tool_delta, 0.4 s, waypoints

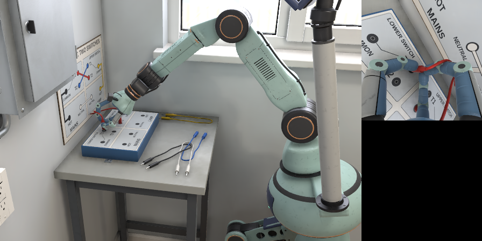R -281 595 1233, -72 69 -13, -33 -18 93, 8, tips 0 -16 133, 7 8 129, -6 8 130. Base. Camera 1465, 1 43 90, 100 -1 0

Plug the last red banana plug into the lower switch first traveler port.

R503500494505482499522t500494499i515503504m486504502
